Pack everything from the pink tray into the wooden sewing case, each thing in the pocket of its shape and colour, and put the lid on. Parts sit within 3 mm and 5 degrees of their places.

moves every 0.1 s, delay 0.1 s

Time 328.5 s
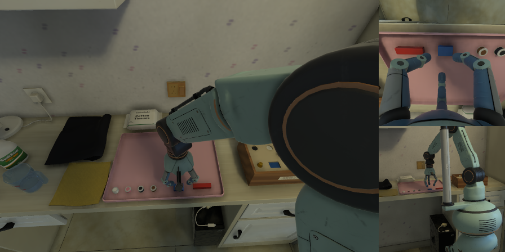C546 R494648324501600500411501546049t500467647i528517647m472516647e535527274 E497546

R499504500
R500501500
hold
hold
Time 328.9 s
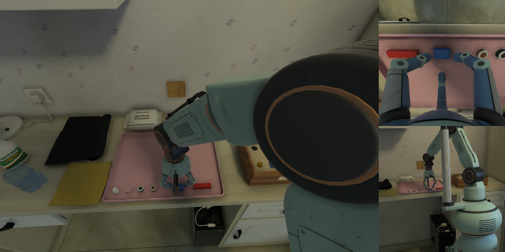C546 R494650324500600500411500546049t500467647i528517647m472516647e534528275 E497546

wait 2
R500506500
R501511500t500506500i495497500m505497500
R501509500t500502500i498499500m502499500
R500505500t500505499i493496498m506496498
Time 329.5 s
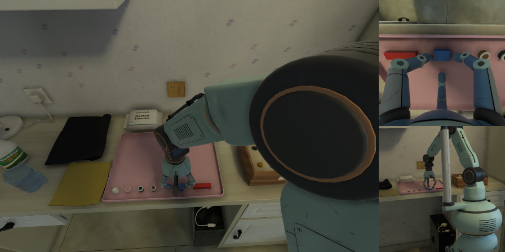C546 R494653324500600500411500545045t500470647i527516647m474515647e533529276 E497546

Rt500505500i495497500m504497500
R500501500m504498500
Rt500499500i501500500m503499501
Rt500501499i499498499m500501500
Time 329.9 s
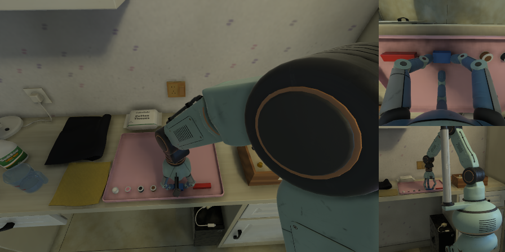C546 R494653324500600500411500545038t500472647i524515647m478512646e533529277 E497546

Rt500505498i494495497m504498498
Rt500509497i490493496m508495496
Rt500511497i488492495m510494496
hold
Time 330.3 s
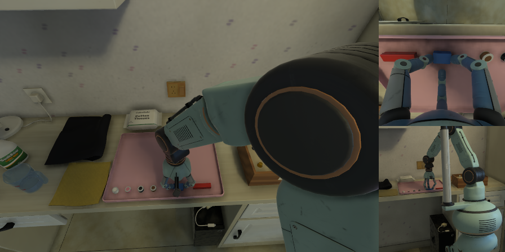C546 R494654324500600500411500545031t500473646i521516646m485509644e533529277 E497546

R500498500i491490496m503498499
R502488500t500508497i492488496
R506478501
R519473503
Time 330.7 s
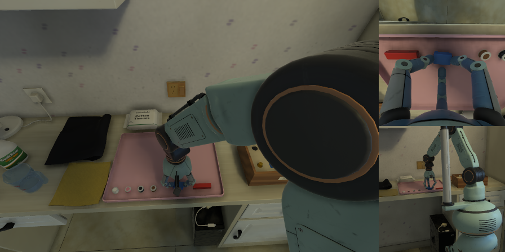C546 R495649324500600500411500546028t500474646i520516646m488507642e535527274 E497546

R533473506
R543476508i493487496
R548481508
R549485509
